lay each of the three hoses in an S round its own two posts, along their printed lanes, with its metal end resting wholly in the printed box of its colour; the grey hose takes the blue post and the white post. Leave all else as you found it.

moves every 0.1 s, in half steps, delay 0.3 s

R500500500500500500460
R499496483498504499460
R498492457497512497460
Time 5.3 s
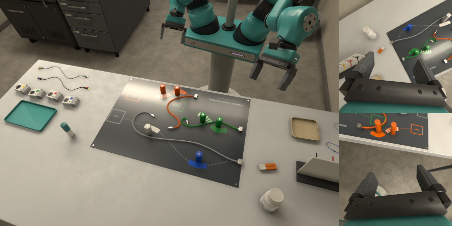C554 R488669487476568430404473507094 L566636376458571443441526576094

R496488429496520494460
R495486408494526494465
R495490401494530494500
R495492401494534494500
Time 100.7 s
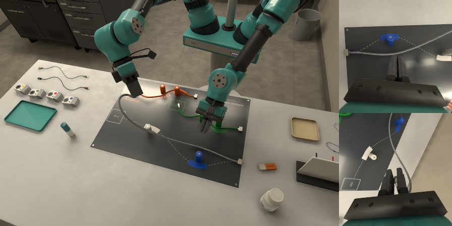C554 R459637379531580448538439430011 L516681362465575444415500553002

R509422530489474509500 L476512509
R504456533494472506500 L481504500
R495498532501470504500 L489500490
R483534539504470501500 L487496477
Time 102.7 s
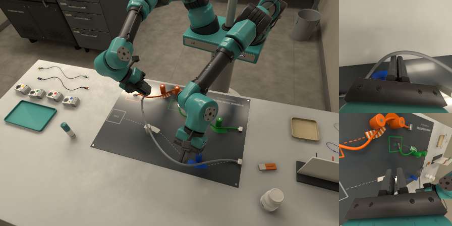C554 R466671408563577500577437498011 L495681331466575444415500552002

R537498523513478504500 L487524506
R520498511508488503500 L492512504
R508500503
hold
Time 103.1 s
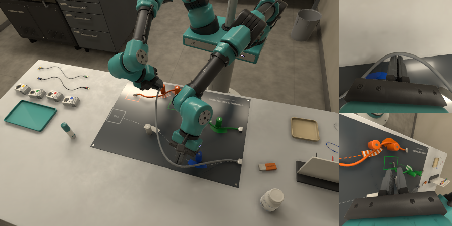C554 R477671416559577523578438507011 L492687333465576445415499553002

hold
R501494503499492504500 L501508503
R502488507497482509500 L503514505
R496484513498476512500 L503518509500498500500
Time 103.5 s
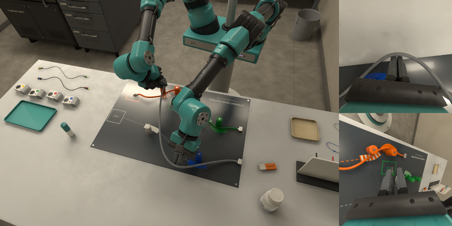C554 R479671417558577526578438508011 L491688333465576445415500553002

R488482517497472514500 L501518515
R481484519499470515500 L501516522
R474486521501468515500 L504512527498500499500
R463492523501466515500 L504508533
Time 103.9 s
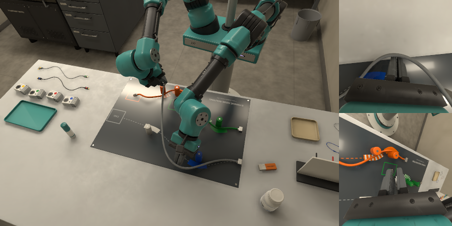C554 R478668419546582534580445523011 L492692335466576445415500552002

R454494524503466516500 L504500539
R439504524503468516500 L504500552502500501500
R430516521503470516500 L505500561
R433528505503472516500 L503500566503502499500
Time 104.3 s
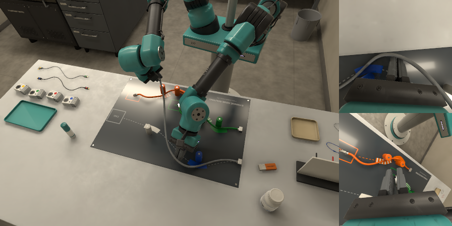C554 R470666424527586544578454542011 L492693342466576444415500552002

R443538487502472518500 L505500567
R452546473500470519500 L505498565
R457550464498468518500 L506498563502500501500
R462544462496468518500 L507498553
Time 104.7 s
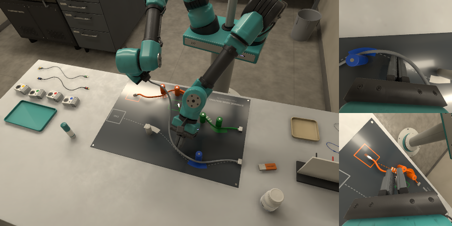C554 R456671426506587549572462558011 L493693356466576445415500553002

R463536464498468518500 L507498542
R462526470501466517500 L509494530
R459518478501468515500 L511486518
R455508485501468515500 L513478511499500502500
